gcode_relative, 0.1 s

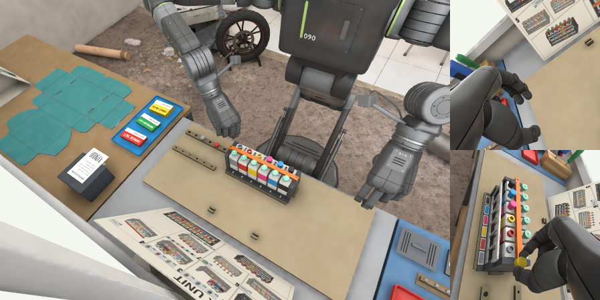R 401 -126 154, 0 0 -100, 42 91 0, 4, tips 15 33 124, 16 60 126, 6 44 64, -10 41 58, -22 41 53. L 421 256 204, 0 0 -100, -100 1 0, 40, tips 15 -19 124, 24 -74 125, 6 -74 125, -10 -41 66, -22 -39 59. Base. Camera 787 156 772, -44 -35 -83, -53 84 -8

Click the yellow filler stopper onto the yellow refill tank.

T1 G91 G1 X1.1 Y24.2 Z-0.5 A0.1 B0.1 C5.9 S0.0
T2 G91 G1 X0.0 Y0.0 Z0.0 A0.0 B0.0 C0.0 S40.0
